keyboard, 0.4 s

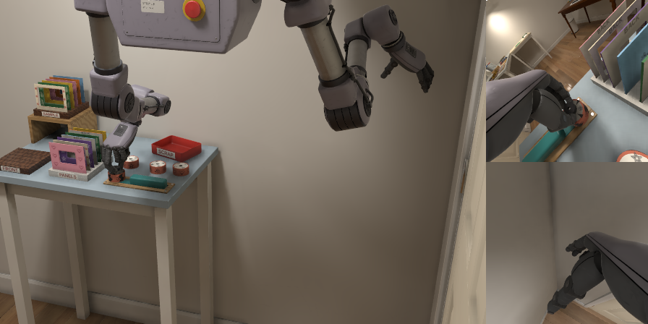R 464 475 1684, -1 87 48, 98 10 -17, 96, tips 15 -12 123, 26 105 124, 5 106 125, -16 106 122, -40 102 103. L -382 767 1707, -1 100 0, 55 0 84, 19, tips 15 -30 124, 22 -64 126, 5 -62 125, -12 -42 56, -28 -40 51. Base. Camera 816, 0 40 92, 100 -1 0

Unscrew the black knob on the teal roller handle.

L> d1 e15 z3 thumb -2 10 2 index 1 -6 2 middle 0 -5 1
